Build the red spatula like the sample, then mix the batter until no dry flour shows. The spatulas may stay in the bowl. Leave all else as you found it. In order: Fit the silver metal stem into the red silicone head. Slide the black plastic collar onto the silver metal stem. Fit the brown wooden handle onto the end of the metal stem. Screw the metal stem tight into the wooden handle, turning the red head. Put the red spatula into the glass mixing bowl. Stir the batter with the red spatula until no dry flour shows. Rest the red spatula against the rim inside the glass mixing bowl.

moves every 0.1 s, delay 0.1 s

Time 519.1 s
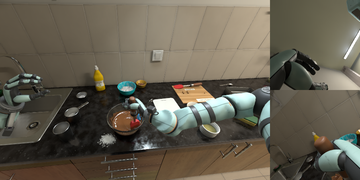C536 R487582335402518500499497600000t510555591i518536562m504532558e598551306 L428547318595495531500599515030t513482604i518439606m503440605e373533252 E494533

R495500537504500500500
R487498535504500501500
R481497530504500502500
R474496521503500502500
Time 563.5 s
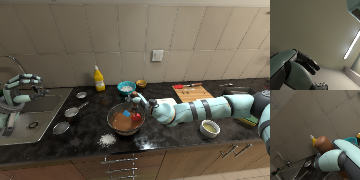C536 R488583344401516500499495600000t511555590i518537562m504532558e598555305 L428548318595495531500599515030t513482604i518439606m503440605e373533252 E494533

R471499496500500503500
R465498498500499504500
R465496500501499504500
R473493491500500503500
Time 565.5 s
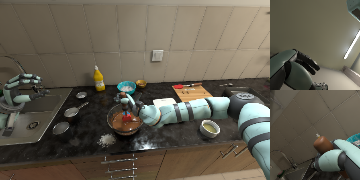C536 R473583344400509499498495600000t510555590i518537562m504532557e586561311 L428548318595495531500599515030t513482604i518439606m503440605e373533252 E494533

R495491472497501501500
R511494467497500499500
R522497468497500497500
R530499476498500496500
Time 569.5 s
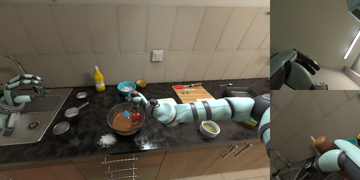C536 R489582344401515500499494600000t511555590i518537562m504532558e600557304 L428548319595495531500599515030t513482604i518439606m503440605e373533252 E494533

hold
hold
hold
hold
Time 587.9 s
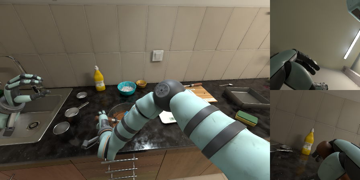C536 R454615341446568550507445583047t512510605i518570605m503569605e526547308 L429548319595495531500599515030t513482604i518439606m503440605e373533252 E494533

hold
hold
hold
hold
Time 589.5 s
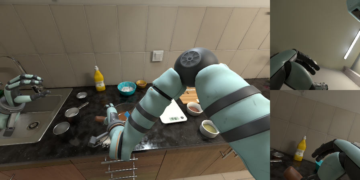C536 R469592332446568550507445583048t512509605i518570606m503570605e539524308 L429548319595495531500599515030t513482604i518439606m503440605e373534252 E494533

R545474509500496500500e538463486
R549481510500496500500
R550486510500495500500
R551489510500495500500
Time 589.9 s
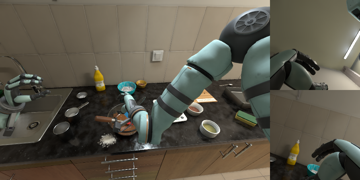C536 R487580336443568547503445583048t512509605i518570606m503570605e557508303 L429548319595495531500599515030t513482604i518439606m503440605e373533252 E494533

R551489510500495500500
R551489509500494500500
R548489508500494500500
R544490507500495499500e552504472
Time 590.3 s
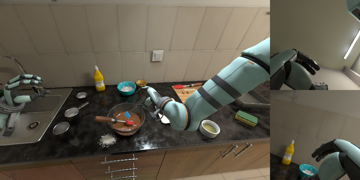C536 R509576340439568541495445583048t512509605i518570606m503570605e582504295 L428548319595495531500599515030t513482604i518439606m503440605e373534252 E494533

R533493506500497499500e543511478
R521495504500498500500e528511486
R510497502
R502498500
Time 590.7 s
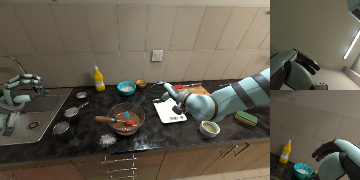C536 R524573343437568537490445583048t512509605i518570606m503570605e601506285 L428547319595495531500599515030t513482604i518439606m503440605e372533252 E494533

hold
hold
hold
hold
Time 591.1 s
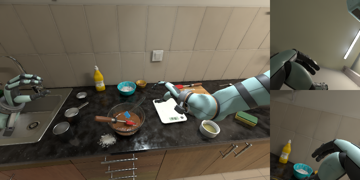C536 R525573343437568537490445583048t512509605i518570606m503570605e602507284 L428548319595495531500599515030t513482604i518439606m503440605e373534252 E494533

hold
R500499499
hold
hold
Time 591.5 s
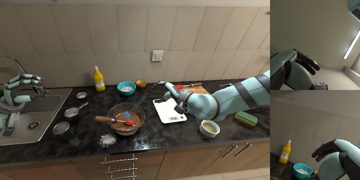C536 R524573343437568537490445583048t512509605i518570606m503570605e601507285 L428548319595495531500599515030t513482604i518439606m503440605e373534252 E494533

hold
hold
hold
hold
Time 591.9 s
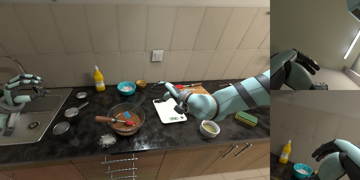C536 R524573343437568537490445583048t512509605i518570606m503570605e601507285 L428548319595495531500599515030t513482604i518439606m503440605e373534252 E494533

hold
hold
hold
hold
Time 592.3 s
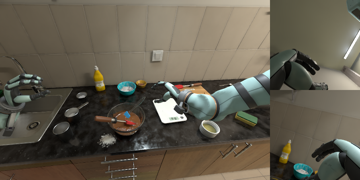C536 R524573343437568537490445583048t512509605i518570606m503570605e601507285 L428548319595495531500599515030t513482604i518439606m503440605e373534252 E494533

hold
hold
hold
hold
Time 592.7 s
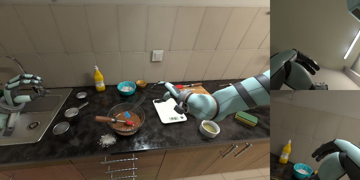C536 R524573343437568537490445583048t512509605i518570606m503570605e601507285 L428548319595495531500599515030t513482604i518439606m503440605e373534252 E494533

hold
hold
hold
hold
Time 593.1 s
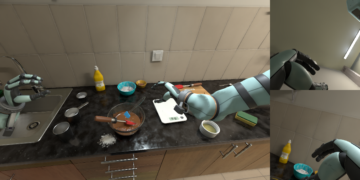C536 R524573343437568537490445583048t512509605i518570606m503570605e601507285 L428548319595495531500599515030t513482604i518439606m503440605e373534252 E494533

hold
hold
hold
hold
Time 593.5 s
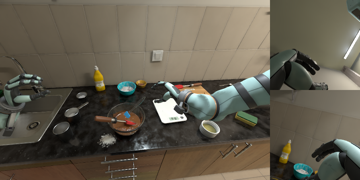C536 R524573343437568537490445583048t512509605i518570606m503570605e601507285 L428548319595495531500599515030t513482604i518439606m503440605e373534252 E494533

hold
hold
hold
hold
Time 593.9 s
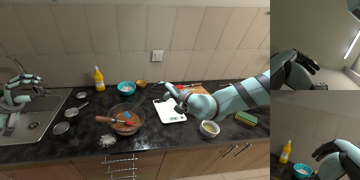C536 R524573343437568537490445583048t512509605i518570606m503570605e601507285 L428548319595495531500599515030t513482604i518439606m503440605e373534252 E494533

hold
hold
hold
hold
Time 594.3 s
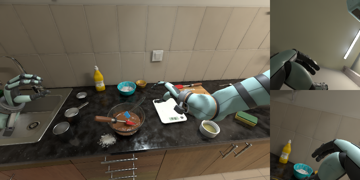C536 R524573343437568537490445583048t512509605i518570606m503570605e601507285 L428548319595495531500599515030t513482604i518439606m503440605e373534252 E494533

hold
hold
hold
hold
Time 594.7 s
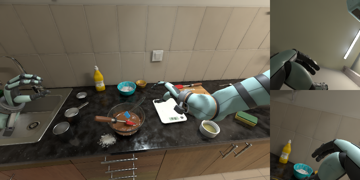C536 R524573343437568537490445583048t512509605i518570606m503570605e601507285 L428548319595495531500599515030t513482604i518439606m503440605e373534252 E494533

hold
hold
hold
hold
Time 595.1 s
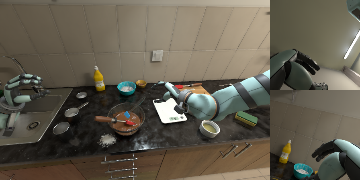C536 R524573343437568537490445583048t512509605i518570606m503570605e601507285 L428548319595495531500599515030t513482604i518439606m503440605e373534252 E494533

hold
hold
hold
hold
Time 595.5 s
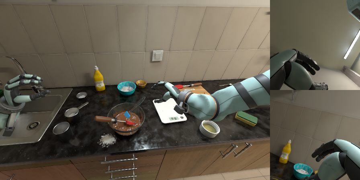C536 R524573343437568537490445583048t512509605i518570606m503570605e601507285 L428548319595495531500599515030t513482604i518439606m503440605e373534252 E494533

hold
hold
hold
hold
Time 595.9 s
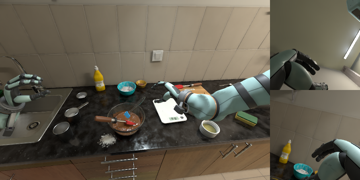C536 R524573343437568537490445583048t512509605i518570606m503570605e601507285 L428548319595495531500599515030t513482604i518439606m503440605e373534252 E494533

hold
hold
hold
hold
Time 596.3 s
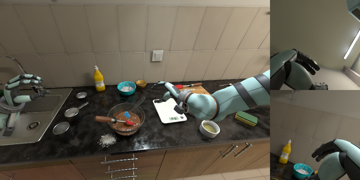C536 R524573343437568537490445583048t512509605i518570606m503570605e601507285 L428548319595495531500599515030t513482604i518439606m503440605e373534252 E494533

hold
hold
hold
hold
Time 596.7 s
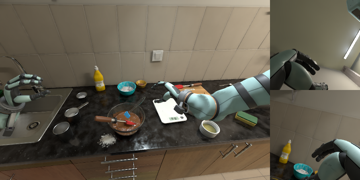C536 R524573343437568537490445583048t512509605i518570606m503570605e601507285 L428548319595495531500599515030t513482604i518439606m503440605e373534252 E494533

hold
hold
hold
hold
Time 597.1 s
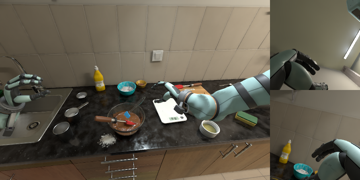C536 R524573343437568537490445583048t512509605i518570606m503570605e601507285 L428548319595495531500599515030t513482604i518439606m503440605e373534252 E494533

hold
hold
hold
hold
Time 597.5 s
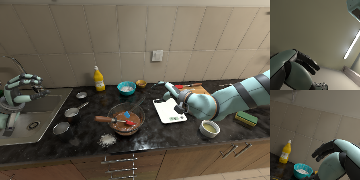C536 R524573343437568537490445583048t512509605i518570606m503570605e601507285 L428548319595495531500599515030t513482604i518439606m503440605e373534252 E494533

hold
hold
hold
hold
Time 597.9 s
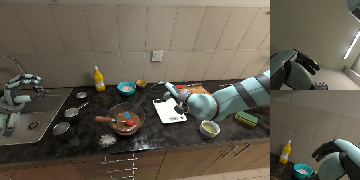C536 R524573343437568537490445583048t512509605i518570606m503570605e601507285 L428548319595495531500599515030t513482604i518439606m503440605e373534252 E494533

hold
hold
hold
hold
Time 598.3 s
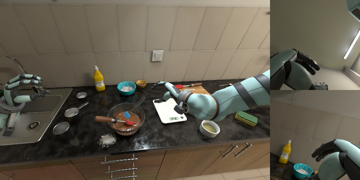C536 R524573343437568537490445583048t512509605i518570606m503570605e601507285 L428548319595495531500599515030t513482604i518439606m503440605e373534252 E494533

hold
hold
hold
hold
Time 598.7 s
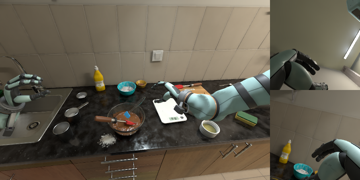C536 R524573343437568537490445583048t512509605i518570606m503570605e601507285 L428548319595495531500599515030t513482604i518439606m503440605e373534252 E494533

hold
hold
hold
hold
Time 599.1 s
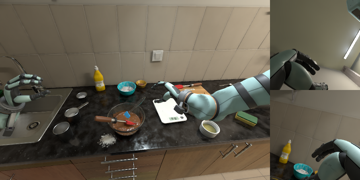C536 R524573343437568537490445583048t512509605i518570606m503570605e601507285 L428548319595495531500599515030t513482604i518439606m503440605e373534252 E494533

hold
hold
hold
hold
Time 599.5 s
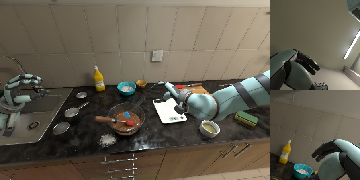C536 R524573343437568537490445583048t512509605i518570606m503570605e601507285 L428548319595495531500599515030t513482604i518439606m503440605e373534252 E494533

hold
hold
hold
hold
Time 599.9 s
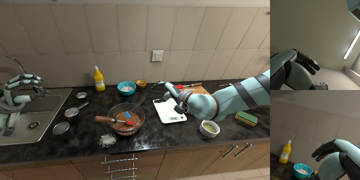C536 R524573343437568537490445583048t512509605i518570606m503570605e601507285 L428548319595495531500599515030t513482604i518439606m503440605e373534252 E494533

hold
hold
hold
hold
